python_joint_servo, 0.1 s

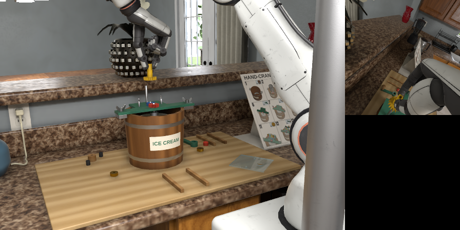R joints -20 30 59 -76 113 74, 720 85 331, 21 0 -98, 3 -100 1, 0, tips 21 51 177, 23 81 178, 9 64 89, -15 61 80, -31 59 73. Torso joints 572. Base. Camera -346 516 430, 88 -42 -24, -44 -90 -3
arm.servo_j([-0.355, 0.517, 1.036, -1.329, 1.981, 1.288])
arm.gripper.move(0.000)
arm.move_thumb(0.021, 0.051, 0.177)
arm.move_index(0.023, 0.081, 0.178)
arm.move_middle(0.009, 0.064, 0.089)
arm.move_ring(-0.015, 0.061, 0.080)
arm.move_little(-0.031, 0.059, 0.073)
torso.move(0.572)
base.move(0.000, 0.000, 0.000)

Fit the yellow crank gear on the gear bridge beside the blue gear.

arm.servo_j([-0.373, 0.506, 1.066, -1.299, 1.929, 1.310])
arm.move_thumb(0.022, 0.064, 0.172)
arm.move_index(0.025, 0.068, 0.174)
arm.move_ring(-0.015, 0.062, 0.079)
arm.move_little(-0.030, 0.059, 0.073)
